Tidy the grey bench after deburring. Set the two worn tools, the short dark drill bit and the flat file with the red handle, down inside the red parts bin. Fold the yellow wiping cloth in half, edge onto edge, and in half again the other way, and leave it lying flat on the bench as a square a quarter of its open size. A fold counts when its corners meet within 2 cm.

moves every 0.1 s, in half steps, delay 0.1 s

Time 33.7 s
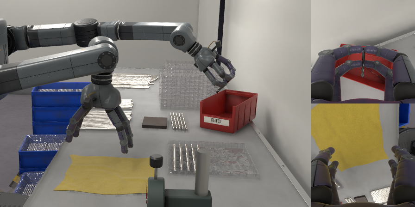C514 R465606553496600506403495525151t522413676i522587676m478587676r478413676e369562518 L580582675578562494472526408002t522511655i522490656m478489656r478511656e430543718

R519500542496476496500e528502511
R515498535496480496500e522496509
R512498528496486496500
R508500521496490497500
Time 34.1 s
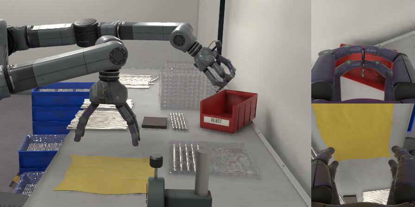C514 R471606564499600501400499504151t522413676i522587676m478587676r478413676e377563521 L580581675578562493472526408002t522511655i522490656m478489656r478511656e430543718

R504500512499492498500
R501500506
hold
R500498500
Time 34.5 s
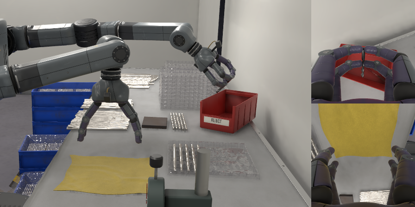C514 R471606566500600500400500500151t522413676i522587676m478587676r478413676e378563521 L580582675578562494472526408002t522511655i522490656m478489656r478511656e430543718

hold
R500500500
R500518500 L503518501500498500500
R500542500 L508544503503494501500
R500556500 L513560503504494503500
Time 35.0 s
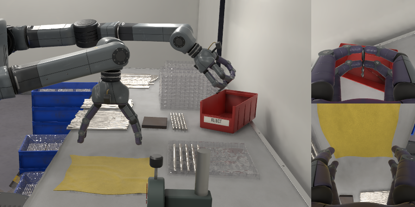C514 R471608566500600500400500500151t522413676i522587676m478587676r478413676e378564521 L581584676578562495473526407002t522511655i522490656m478489656r478511656e430544718

R500556500 L509558500503496501500
R498550501 L503554501
R498544501 L501552502500498500500
R500534500 L501548502
